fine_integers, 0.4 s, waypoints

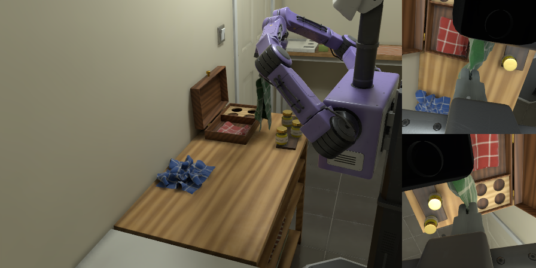R 488 -271 1122, 25 9 -97, 95 15 26, 2. L 471 -169 1120, 28 -13 -95, -95 -15 -26, 2. Base. Camera -167 1277 1642, 50 -74 -45, -85 -53 -7
48807,-27052,112162,19362,22816,3471,246,47141,-16906,112041,-22749,19868,-4559,247,0,0,0

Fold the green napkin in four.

47803,-24949,112333,21140,21258,3231,350,47712,-15128,112151,-21266,21753,-4292,0,4,0,-3
